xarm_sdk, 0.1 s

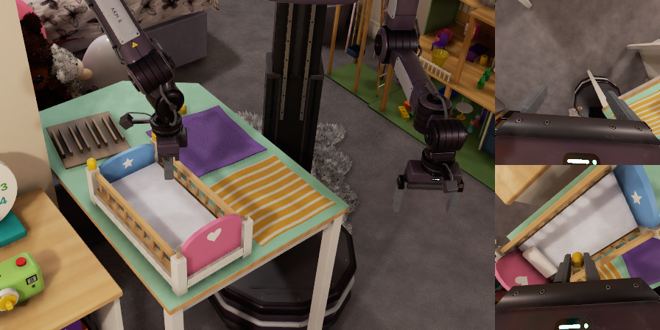R 364 -320 920, 0 0 -100, -99 -16 0, 22. L 450 264 909, 0 -1 -100, 0 -100 1, 110. Base. Camera 1531 -169 1964, -75 2 -66, 0 100 4
right.set_servo_cartesian([364.5, -319.5, 920.1, -179.8, -0.1, -81.0])
right.set_gripper_position(170)
left.set_servo_cartesian([450.0, 263.8, 908.7, 179.5, 0.1, -0.1])
left.set_gripper_position(850)
base.move(0.0, 0.0, 0.0)

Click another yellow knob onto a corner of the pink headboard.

right.set_servo_cartesian([414.5, -310.8, 922.1, -179.8, -0.1, -76.5])
right.set_gripper_position(0)
left.set_servo_cartesian([450.0, 263.9, 908.7, 179.5, 0.1, -0.1])
base.move(0.0, 0.1, 0.0)
